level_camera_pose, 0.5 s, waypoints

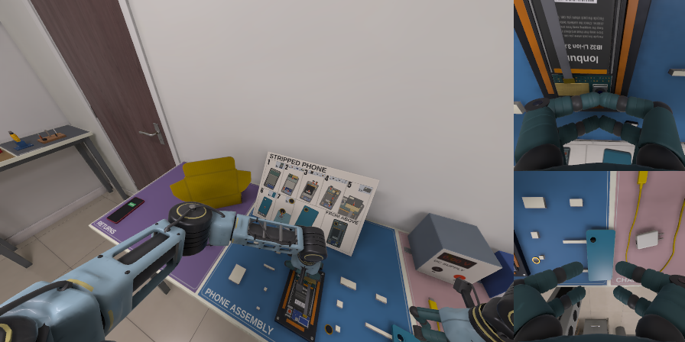R 388 515 67, 0 100 0, 90 1 -44, 36, tips 19 -26 110, 19 26 110, -19 26 110, -19 -26 110. L 158 632 271, 7 99 15, -90 0 43, 0, tips 19 6 106, 19 -6 106, -19 -6 109, -19 6 109. Base. Camera 646, 0 60 80, 100 0 0
R597629267500600500590501456036t500500500i500500500m500500500r500500500 L539658318507599515410500543000t500500500i500500500m500500500r500500500 B500500500

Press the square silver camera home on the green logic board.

R597629267499600500590501456036i500501500m500501500r500499500 L540659318507599514410501543000t500495499i500509497m500509493r500491493
